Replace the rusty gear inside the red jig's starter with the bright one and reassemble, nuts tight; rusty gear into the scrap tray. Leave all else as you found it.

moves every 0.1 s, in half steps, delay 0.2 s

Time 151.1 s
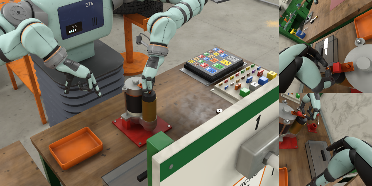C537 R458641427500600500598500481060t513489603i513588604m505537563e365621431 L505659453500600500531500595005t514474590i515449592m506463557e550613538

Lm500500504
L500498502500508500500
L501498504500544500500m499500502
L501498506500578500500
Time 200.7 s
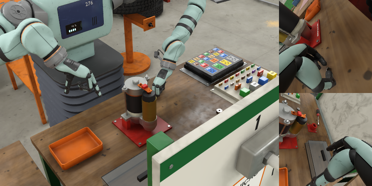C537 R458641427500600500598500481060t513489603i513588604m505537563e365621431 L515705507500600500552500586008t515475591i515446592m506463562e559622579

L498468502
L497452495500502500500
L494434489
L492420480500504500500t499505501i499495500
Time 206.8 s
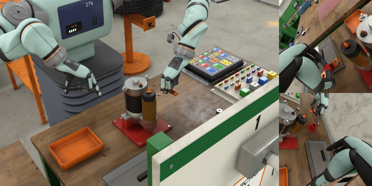C537 R458641427500600500598500481060t513489603i513588604m505537563e365621431 L523661448500600500557500582006t515475590i515449592m506462553e549605537

L517604497500494498500
L511604498500496498500e489562482
L509602498498496500500e487562483
L506592499
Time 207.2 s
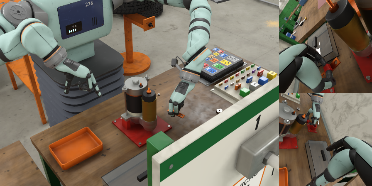C537 R458641427500600500598500481060t513489603i513588604m505537563e365621431 L527684446500600501553500585006t515475590i515449592m506462553e548618534

L502578502
L499556504
L500536502
L500520502
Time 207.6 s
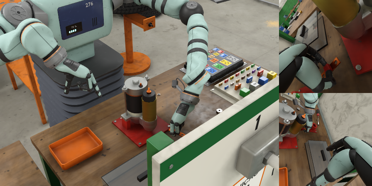C537 R458641427500600500598500481060t513489603i513588604m505537563e365621431 L528702445500600500552500585006t515475590i515449592m506462553e545630532

L499506504500498500500
hold
hold
L500498502
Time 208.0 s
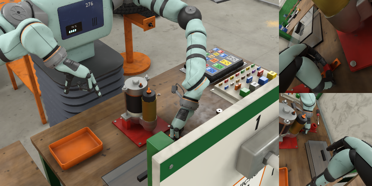C537 R458641427500600500598500481060t513489603i513588604m505537563e365621431 L528705445500600500552500586006t515475590i515449592m506462553e544633532

hold
hold
Lt500496498i501504498
Lt500499499i500502499
Lt500501500i500499500
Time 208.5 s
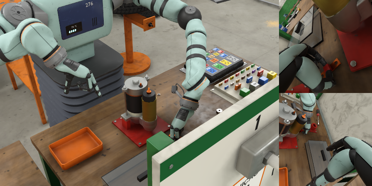C537 R458641427500600500598500481060t513489603i513588604m505537563e365621431 L528705445500600500552500586006t515475590i515450592m506462553e544633531

Lt500502500i500499500
Lt500503500i500498500
Lt500503501i500498500
Lt499505501i499493500m500500501
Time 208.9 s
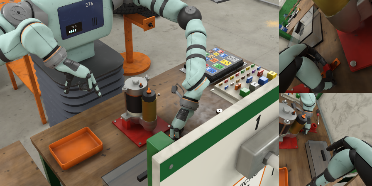C537 R458641427500600500598500481060t513489603i513588604m505537563e365621431 L528705445500600500552500586008t515476590i515448592m506462553e544633531

Lt499503500m500501505
Lt499501500m500500505
Lm500500505
R501496504t500502501i500497501 Lm500500505
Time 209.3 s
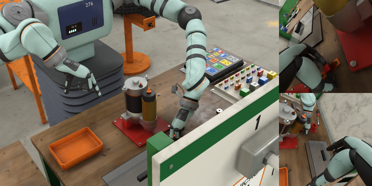C537 R458641427500600500598500481060t513489603i513588604m505537563e365621431 L528705445500600500552500586015t515481591i514442592m506463556e544633531

R508498512500510500500t500508501i500492499 L499492504
R516502523500522500500t500511498i500488494 L499486504
R529508540500540502500t500512494i500488489 L499476504
R544512555500558502500i500490487 L501464504m500500501
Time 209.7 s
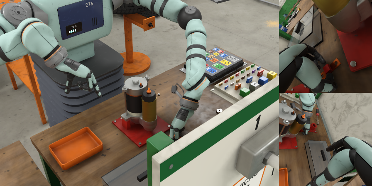C537 R459641429500600500597500475054t513493604i513581605m505537563e367620430 L528704445500600500552500586015t514480591i514441592m506463561e544632532

R556516570500572500500i500491491 L504450511500498500500
R563518577500580498500t497498492i501490496 L504438523500494500500e521446518
R564516579500584498500i501490499 L507430538500490500500e527430532
R561518577500582500500t499499487i502488500 L512426555500486500500
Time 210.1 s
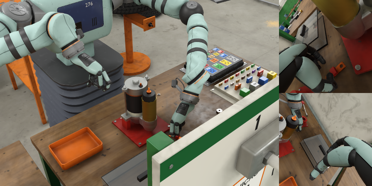C537 R469645441499600501576501435031t513509607i513567592m505537563e388612426 L528696447500600500550500586015t514480591i514441592m506463562e548624535

R550520567498572500500t499506492i501490500 L514422568500482500500
R539522552498558500500t500511495i500495500 L514420576500478500500
R524520533498538498500t501510497i500497500 L514420578502478500500
R511516516500520498500t501508499e539482520 L514420576502478500500
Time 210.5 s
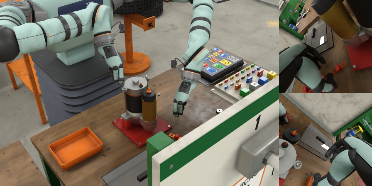C537 R481650456499600500529500404023t513510592i515555592m505537563e419596434 L531680459501600499540500592015t514480591i514441592m506463562e554605548

R501508506t501510499 L512420574502478500500
Rt501508500 L512420574502478500500
Rt500502499i501494498m500500499 L514422574502478500500
Rt500499500i500499500m500500499 L514422574502478500500e487458587
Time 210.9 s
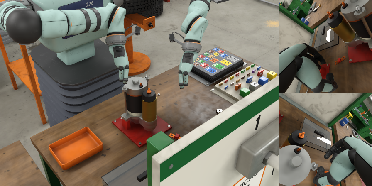C537 R484653459499600500516500401011t514521591i515553592m505537562e424593437 L535663475501600499524501597015t514480591i514441592m506463562e555591567

Rt500502500m500500501 L513428570502478500500
Rm500500501 L513436561502482500500
Rt500502499i500498499 L508454544502488500500
Rt501508496i502492496m500500498 L505468525502492500500
